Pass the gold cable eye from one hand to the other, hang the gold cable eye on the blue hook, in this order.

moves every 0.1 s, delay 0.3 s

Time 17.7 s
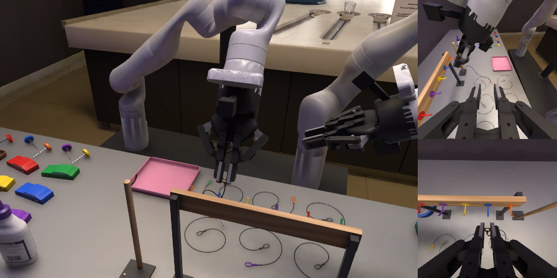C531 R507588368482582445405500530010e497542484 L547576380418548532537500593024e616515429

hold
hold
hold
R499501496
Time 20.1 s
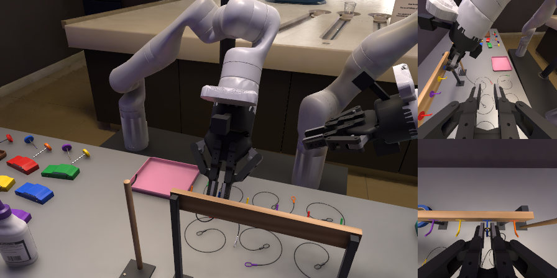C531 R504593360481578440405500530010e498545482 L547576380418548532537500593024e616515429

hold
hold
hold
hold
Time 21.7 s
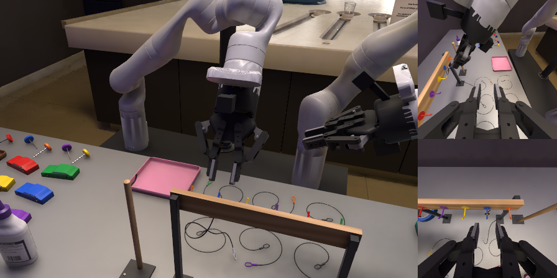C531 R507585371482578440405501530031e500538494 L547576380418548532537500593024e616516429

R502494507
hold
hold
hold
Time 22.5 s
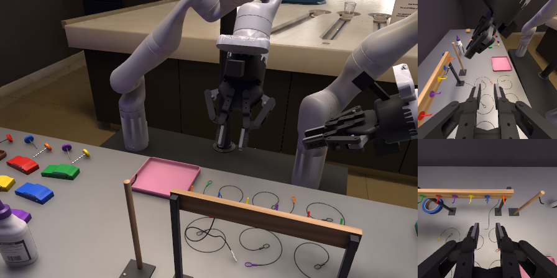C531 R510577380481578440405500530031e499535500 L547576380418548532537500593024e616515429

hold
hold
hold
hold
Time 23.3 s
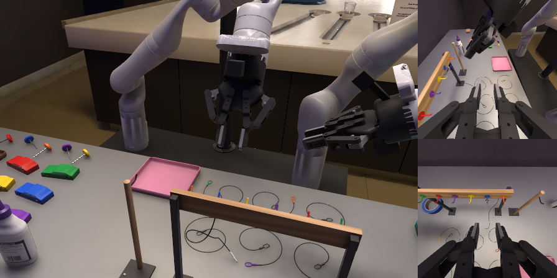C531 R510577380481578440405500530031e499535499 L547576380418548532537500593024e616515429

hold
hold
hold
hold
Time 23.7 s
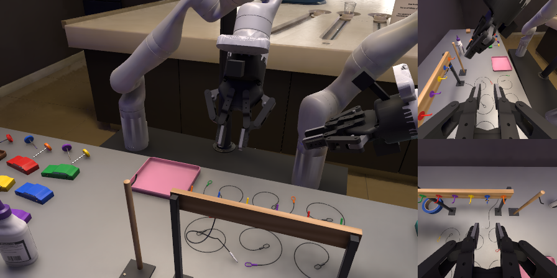C531 R510577380481578440405500530031e499535499 L547576380418548532537500593024e616515429

hold
hold
hold
hold
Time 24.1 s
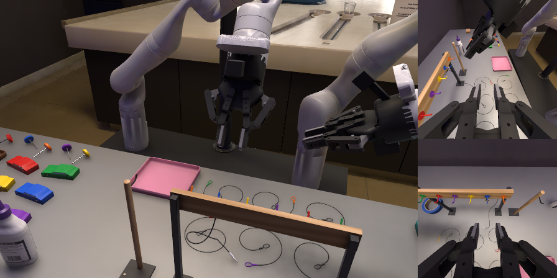C531 R510577380481578440405500530031e499535499 L547576380418548532537500593024e616515429

hold
hold
hold
hold
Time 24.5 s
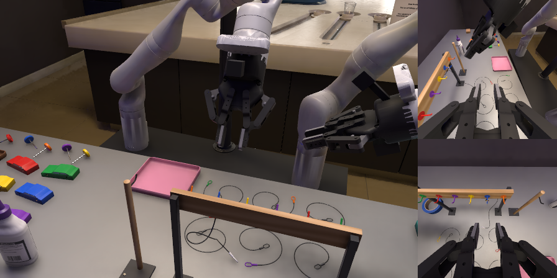C531 R510577380481578440405500530031e499535499 L547576380418548532537500593024e616515429

done
